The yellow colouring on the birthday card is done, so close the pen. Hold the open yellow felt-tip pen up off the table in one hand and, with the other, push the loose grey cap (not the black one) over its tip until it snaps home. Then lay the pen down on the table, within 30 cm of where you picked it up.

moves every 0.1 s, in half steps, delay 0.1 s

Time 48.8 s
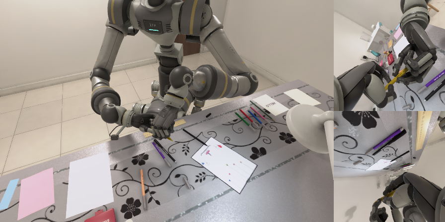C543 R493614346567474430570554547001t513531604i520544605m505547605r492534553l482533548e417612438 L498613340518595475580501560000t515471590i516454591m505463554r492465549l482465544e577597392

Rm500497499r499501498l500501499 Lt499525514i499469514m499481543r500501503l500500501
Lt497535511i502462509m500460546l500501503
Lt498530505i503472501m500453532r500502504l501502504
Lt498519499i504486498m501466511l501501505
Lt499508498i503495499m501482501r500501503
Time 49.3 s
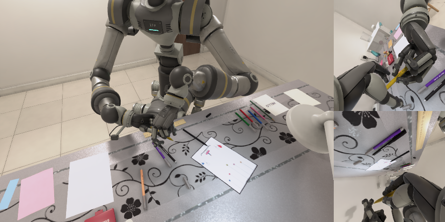C543 R493614346567474430570554547001t513531605i520543606m506546605r491535551l482534546e417612438 L498613340518595475580501560066t513502605i517416606m504432604r492466552l482466546e577597392

Lm501489500l500500502
Lm500493500
L498488501t500496501i501504501m500506500r500499501
L498466501503502500500t500492501i501508501m500511500
R493502511497500500500 L510472484508506504500t500489501i500511501m500511500
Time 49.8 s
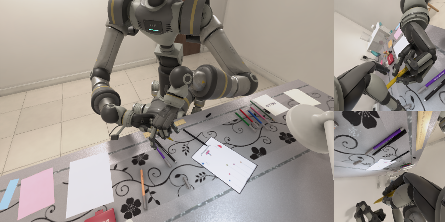C543 R493614346567474430570554547001t513531605i520543606m506546605r491535551l482534546e417612438 L498612340518595475580501560081t513509604i520412605m505413606r492467555l482467550e577597392

R481508528494500499500 L532508454516510508500t500489500i500511500m500509500
R474508538486502498500 L548544431523512510500t500489500i500510500m500509500
R472496538473502496500 L550562425523514510500t500489500i500510500m500511500
R477484532464502493500 L549568427520514509500t500489500i500511500m500511500
R486476521461502493500 L548572431520512509500t500489500i500511500m500512500
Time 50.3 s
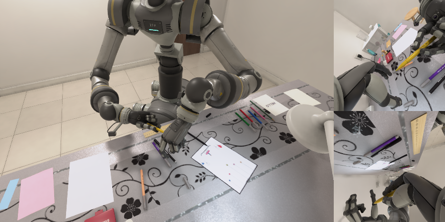C543 R488614353566466433571558540001t513531605i520543606m506546605r491535551l482534546e414617446 L506617328510599488585497552051t513493605i520429606m505430606r492466555l482467550e580594391

R493474511464502493500 L539572440516510508500t500490500i500510500m500506500
R495478507469500494500 L528570458511506504500t500495500i500505500m500506500
R497482505478500495500 L517560476507504502500t500497500i500504500
R497486502485500497500 L508544488i500503499m500502499
R500492503489500499500 L505528493t500494499i500505499m500504499r500500499l500500499
